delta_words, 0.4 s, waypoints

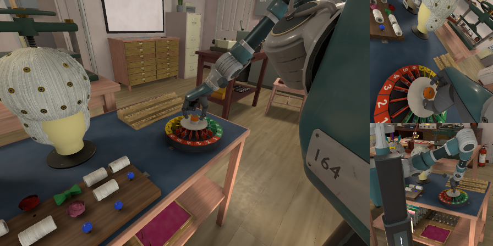R 47 321 611, 0 100 1, -99 0 15, 26, tips 15 18 124, 15 75 125, 6 43 74, -10 40 66, -22 39 59. Base. Camera 414, 2 50 87, 100 -4 0

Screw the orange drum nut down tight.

R down 1 tipnear 1 ccw 33 close 8t500506500i500496500m500500500r500500500l500500499 B500500500
